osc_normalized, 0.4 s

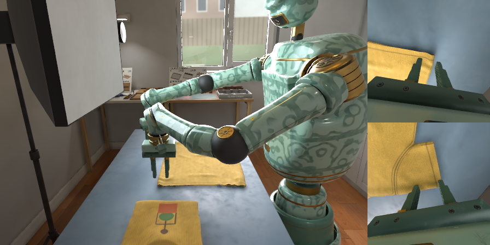R 624 -190 42, 0 -1 -100, 86 52 0, 44. L 553 115 45, 0 0 -100, 100 1 0, 32. Base. Camera 439 844 461, 4 -95 -30, -100 -3 -2

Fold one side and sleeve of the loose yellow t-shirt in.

[0.032, -0.011, -0.086, 0.002, 0.005, 0.026, 0.20, -0.023, 0.000, -0.095, 0.000, 0.000, 0.000, 0.42, 0.000, 0.000, 0.000]
